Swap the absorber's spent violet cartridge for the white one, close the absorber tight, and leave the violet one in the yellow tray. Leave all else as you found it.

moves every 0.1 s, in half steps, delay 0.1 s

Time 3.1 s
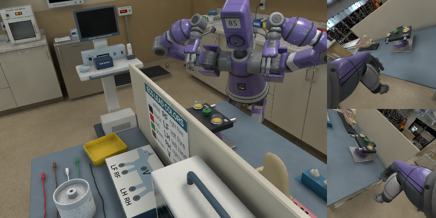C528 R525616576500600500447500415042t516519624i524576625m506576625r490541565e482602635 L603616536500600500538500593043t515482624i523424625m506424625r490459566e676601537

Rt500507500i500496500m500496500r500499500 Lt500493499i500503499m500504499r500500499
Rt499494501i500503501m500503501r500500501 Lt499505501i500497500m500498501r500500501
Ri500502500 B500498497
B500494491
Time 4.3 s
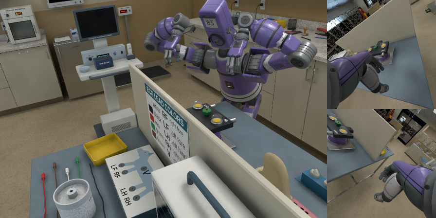C528 R495616608500600500429500430044t515517624i523577625m506577625r490540566e466602675 L561616551500600500558500582045t515483625i523423625m506423625r490460566e633601536

B498465446
B499467450
B499470454
B500474461
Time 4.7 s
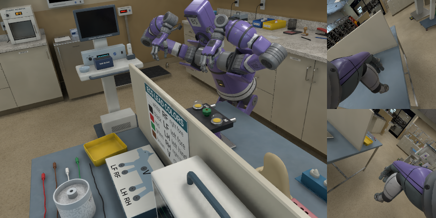C528 R478616633500600499419500441044t515517624i523577625m506577625r490540566e461602703 L536616567500600500570500572045t515483625i523423625m506423625r490460566e605601540

B500478467
B500484475
B500490484
B500495493
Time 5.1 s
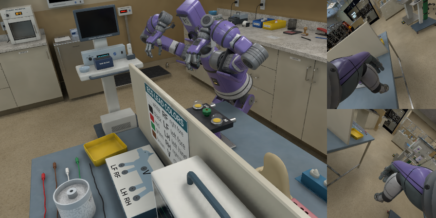C528 R472616647500600499415500448044t515517624i523577625m506577625r490540566e459602718 L524616577500600500575500566045t515483625i523423625m506423625r490460566e590601544

B504497502
B512494511
B523489519
B533483526
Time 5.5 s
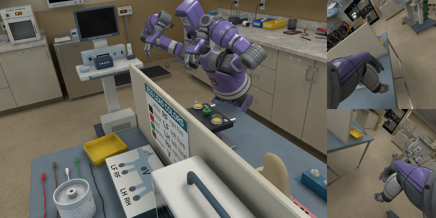C528 R468615643500600500416500446044t515517624i523577625m506577625r490540566e453602714 L522616574500600500573500568045t515483625i523423625m506423625r490460566e588601544

B542479532
B548476537
B553474542
B557472546
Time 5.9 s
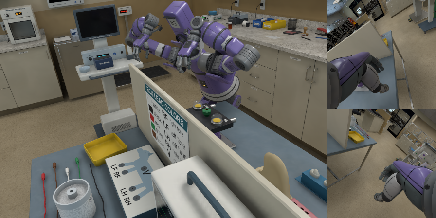C528 R448616627500600500423500437044t515517624i523577625m506577625r490540566e426602696 L510616565500600500565500576045t515483625i523423625m506423625r490460566e579601542

B559471547
B560471547
B560472547
B556474544
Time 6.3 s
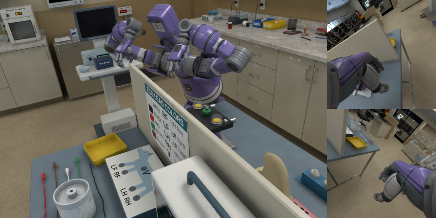C528 R427616604500600500432500427044t515517624i523577625m506577625r490540566e396602669 L496616550500600500554500584045t515483625i523423625m506423625r490460566e569601538

B552475542
B546477537
B538481531
B528486523
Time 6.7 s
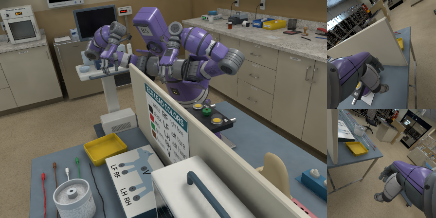C528 R413616583500600500441500419044t515517624i523577625m506577625r490540566e375602644 L488616538500600500544500590045t515483625i523423625m506423625r490460566e562601533

B519490515
B509495507
hold
hold
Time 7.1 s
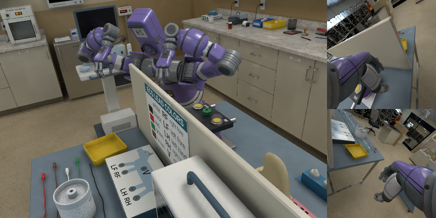C528 R410616577500600500443500418044t515517624i523577625m506577625r490540566e370602637 L486616534500600500541500591045t515483625i523423625m506423625r490460566e560601532

hold
hold
hold
hold
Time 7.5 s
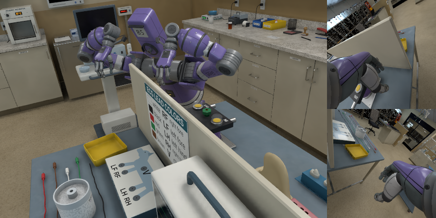C528 R410616577500600500443500418044t515517624i523577625m506577625r490540566e370602638 L486616535500600500542500591045t515483625i523423625m506423625r490460566e560601532

hold
B500500501
B500497505
B501492512
B502487521
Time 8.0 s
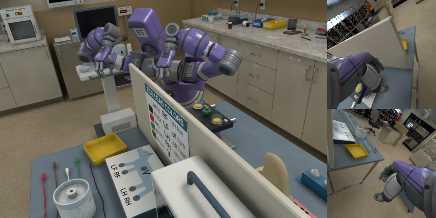C528 R410616577500600500444500417044t515517624i523577625m506577625r490540566e369602636 L487616535500600500541500591045t515483625i523423625m506423625r490460566e560601534

B503483529
B503479536
B503475542
B504471548
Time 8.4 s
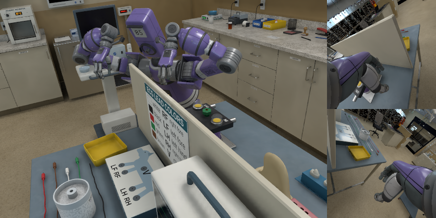C528 R409616572500600500452500412044t515517624i523577625m506577625r490540566e361602626 L489616537500600500532500595045t515483625i523423625m506423625r490460566e562601544

B505468554
B506466557
B507464561
B507463563
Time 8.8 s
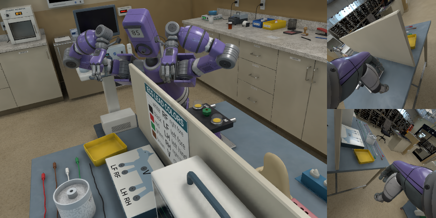C528 R407616564500600500467500406044t515517624i523577625m506577625r490540566e351602608 L492616542500600500516500599045t515483625i523423625m506423625r490460566e563601562

B506463563
B506464562
B506464562
B506465560
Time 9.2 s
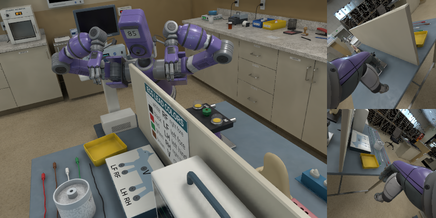C528 R407616553500600500485500401044t515517624i523577625m506577625r490540566e344602586 L495616548500600500497500600045t515483625i523423625m506423625r490460566e561601581

B506466556
B505469552
B504473547
B504476542
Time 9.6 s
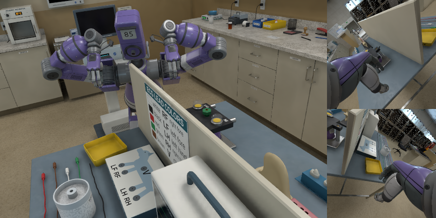C528 R409616544500600500502500400044t515517624i523577625m506577625r490540566e341602567 L496616554500600500481500598045t515483625i523423625m506423625r490460566e556601596

B503479535
B502483527
B502488520
B501493513
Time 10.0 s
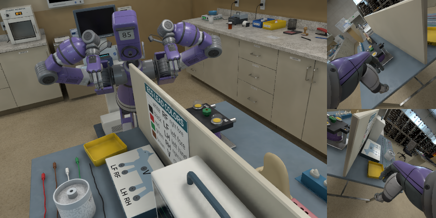C528 R410616539500600500512500401044t515517624i523577625m506577625r490540566e340602556 L496616557500600500471500596045t515483625i523423625m506423625r490460566e553601605

hold
B501497503
B502493506
B503488512
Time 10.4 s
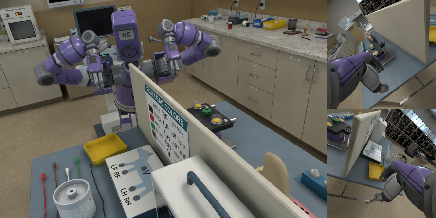C528 R411616538500600500514500401044t515517624i523577625m506577625r490540566e340602554 L496616558500600500469500595045t515483625i523423625m506423625r490460566e551601606

B504484517
B506480521
B507476525
B508473529
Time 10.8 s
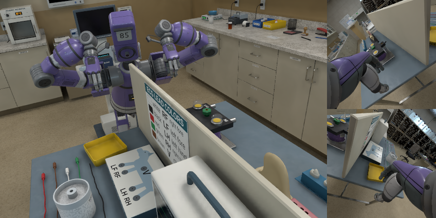C528 R410616533500600500519500402044t515517624i523577625m506577625r490540566e338602544 L494616558500600500464500593045t515483625i523423625m506423625r490460566e546601609

B509470532
B510466535
B510465536
B511464538
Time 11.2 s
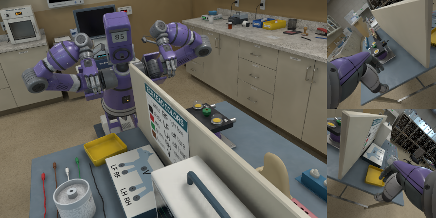C528 R408616524500600500529500404044t515517624i523577625m506577625r490540566e336602528 L489616557500600500455500589045t515483625i523423625m506423625r490460566e536601613

B511464539
B512462540
B512463539
B511463539
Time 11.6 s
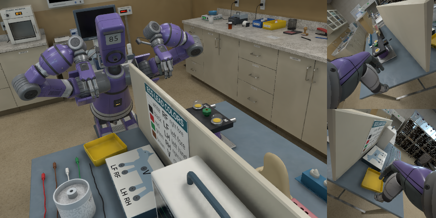C528 R408616513500600500540500408044t515517624i523577625m506577625r490540566e335602508 L485616555500600500445500583045t515483625i523423625m506423625r490460566e524601617

B510465537
B510466535
B510469532
B508473529
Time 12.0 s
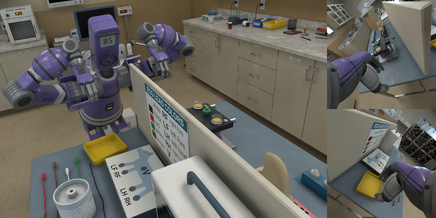C528 R408616503500600500550500413044t515517624i523577625m506577625r490540566e337602491 L480616553500600500436500577045t515483625i523423625m506423625r490460566e513601619

B507476526
B506480522
B505483518
B503487513
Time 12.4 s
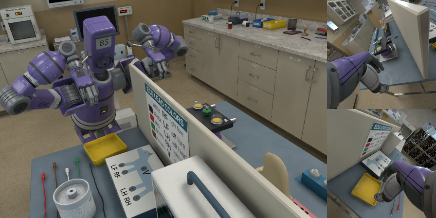C528 R410616496500600500556500417044t515517624i523577625m506577625r490540566e339602480 L477616552500600500430500572045t515483625i523423625m506423625r490460566e506601619

B502492508
hold
hold
hold
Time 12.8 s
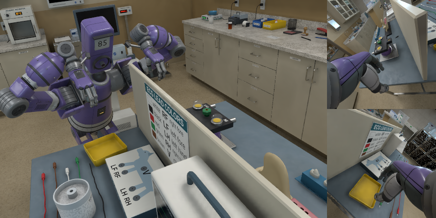C528 R410616494500600500558500418044t515517624i523577625m506577625r490540566e339602477 L476616551500600500429500570045t515483625i523423625m506423625r490460566e504601619

hold
hold
R501506480500502500500
R502512457500504500500
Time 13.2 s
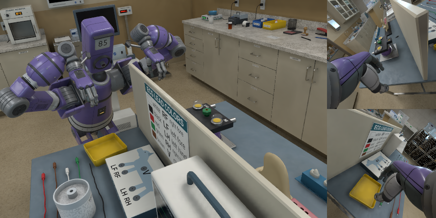C528 R410616494500600500558500418044t515517624i523577625m506577625r490540566e339603477 L477616551500600500429500570045t515483625i523423625m506423625r490460566e504601619

R500518434500506500500
R501524417500508500500
R503528406500510500500
R503528403500512500500
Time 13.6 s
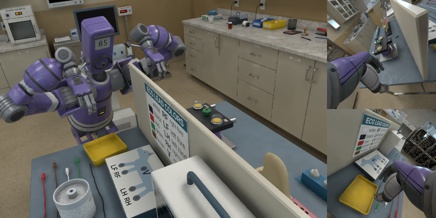C528 R410620479500600501553500415044t515517624i523577625m506577625r490540566e335610476 L477616551500600500429500570045t515483625i523423625m506423625r490460566e504601619

R503528398500512500500
R503528398497510499500e487520499
R503528398497510499500
R501528400497510499500
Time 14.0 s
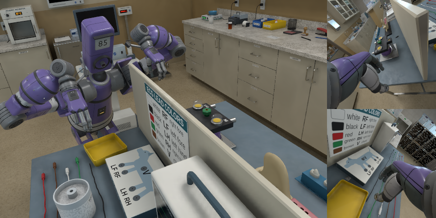C528 R411626457500600501546501411044t515517624i523577625m506577625r490540566e333615475 L477616551500600500429500570045t515483625i523423625m506423625r490460566e504601619

R502530401500510500500
R504528400499512498500
R504526400497512499500
R505526402497510499500
